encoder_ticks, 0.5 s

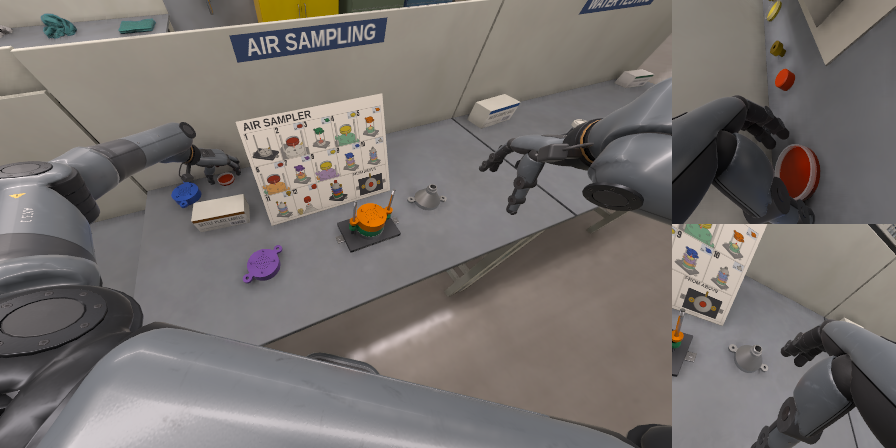R joints 41 103 -34 140 75 -57 52, 503 -243 274, 1 0 -100, 98 18 1, 96, tips 17 -10 123, 29 104 124, 6 104 124, -13 40 66. L joints 52 71 -69 55 125 -37 -70, 650 540 25, 18 20 -96, -77 64 -1, 76, tips 16 0 124, 28 -93 124, 6 -93 124, -13 -40 67. Torso joints 727. Base. Camera 122 15 592, 57 12 -81, 20 -98 0
2517,3223,1662,3638,2902,1396,2644,96,17,-10,123,29,104,124,6,104,124,-13,40,66,2638,2853,1268,2673,3475,1623,1246,76,16,0,124,28,-93,124,6,-93,124,-13,-40,67,727,0,0,2048

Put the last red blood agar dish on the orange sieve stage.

2517,3223,1662,3638,2902,1395,2643,96,17,-9,123,29,104,124,6,104,124,-13,40,66,2631,2845,1273,2664,3474,1626,1240,68,16,-4,124,27,-87,124,6,-88,124,-13,-40,67,727,0,0,2048
